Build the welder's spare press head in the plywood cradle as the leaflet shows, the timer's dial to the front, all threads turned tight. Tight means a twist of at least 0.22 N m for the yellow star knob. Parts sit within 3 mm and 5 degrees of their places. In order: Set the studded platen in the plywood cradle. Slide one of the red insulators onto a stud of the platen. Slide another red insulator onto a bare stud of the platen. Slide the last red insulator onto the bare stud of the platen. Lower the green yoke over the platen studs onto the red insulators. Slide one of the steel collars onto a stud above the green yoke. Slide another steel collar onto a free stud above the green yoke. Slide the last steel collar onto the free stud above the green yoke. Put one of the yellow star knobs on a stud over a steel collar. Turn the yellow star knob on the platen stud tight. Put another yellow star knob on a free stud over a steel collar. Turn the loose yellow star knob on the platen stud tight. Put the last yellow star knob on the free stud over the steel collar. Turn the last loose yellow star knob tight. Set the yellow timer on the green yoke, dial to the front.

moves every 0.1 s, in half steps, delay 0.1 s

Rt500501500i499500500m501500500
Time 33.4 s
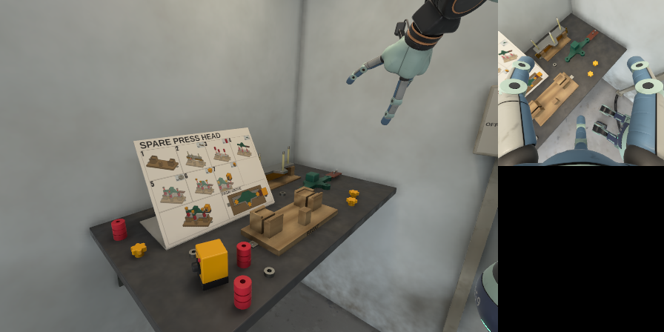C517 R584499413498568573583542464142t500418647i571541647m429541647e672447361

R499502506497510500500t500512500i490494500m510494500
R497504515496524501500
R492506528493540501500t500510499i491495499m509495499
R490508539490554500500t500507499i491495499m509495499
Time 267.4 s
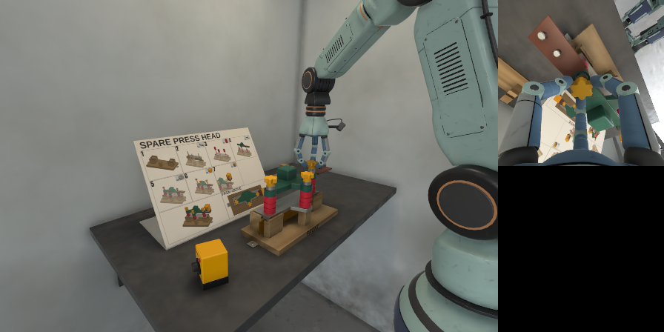C517 R551553442500600500448500415030t500477646i521512646m481511646e577451368

R500498497500602500500t500528484i466480475m533482476
R500498497500604500500i466480476
R500498497500602500500
R497498497500600500500
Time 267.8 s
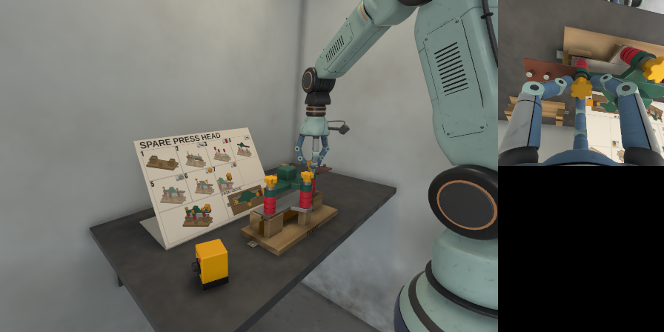C517 R551553442500600500403500474030t500477646i520513646m481510646e577451368

R497498497500602500500
R497498497500602500500
R497498497500600500500
R497498497500602500500
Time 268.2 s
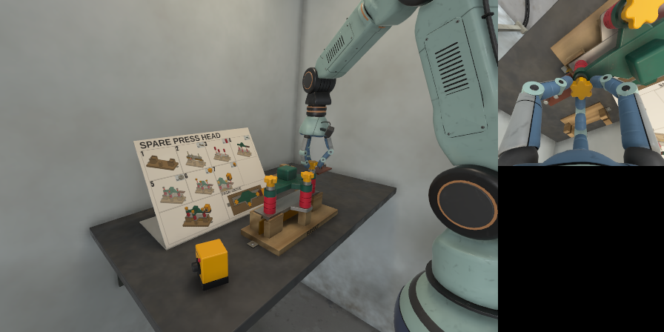C517 R551553442500600500412500548030t500477646i520513646m480510646e577451368

R496498498500602500500i467478476m534483476
R496498498500604500500
R496498498500604500500
R496498498499602498500
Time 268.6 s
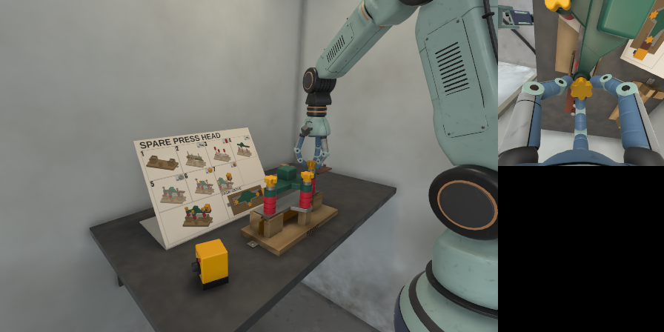C517 R552553442500600500471500596030t500477646i520512646m481511646e577451368

R494498499499600498500
R496498501500602500500
R496498501502602499500
R497498500502602499500
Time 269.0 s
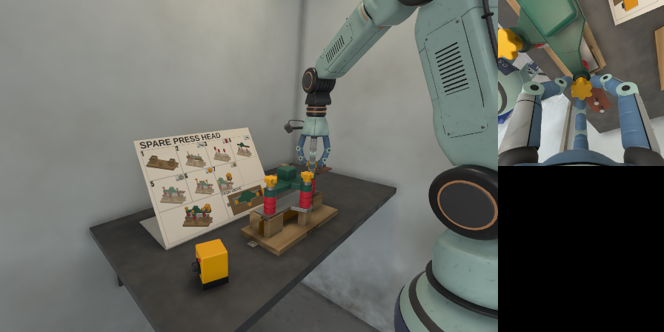C517 R551553442500600500544500590030t500477646i521512646m481511646e577451369

R497498500500602500500
R497498500500602500500
R497498503500602500500
R498498501500602500500
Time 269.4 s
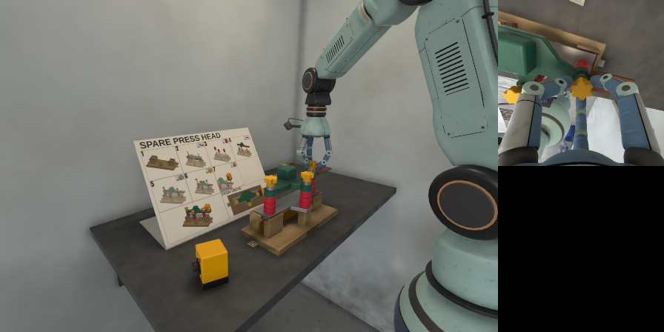C517 R551553442500600500594500535030t500477646i521512646m481511646e577451368

R498498501500602500500
R498498501502600499500
R498498501502602499500
R500498500500598500500
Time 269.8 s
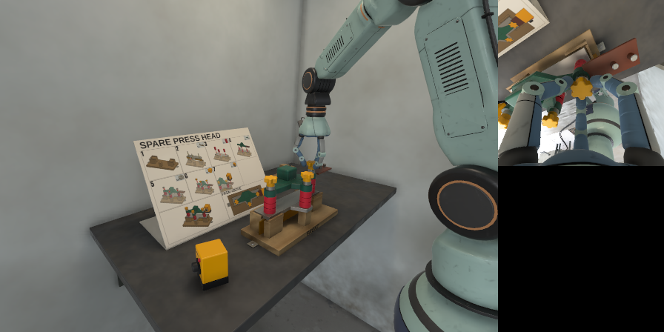C517 R551553442500600501592500460030t500477646i521512646m481511646e577451368

R501498502500582500500
R501498502500558500500
R500498500500532500500
hold
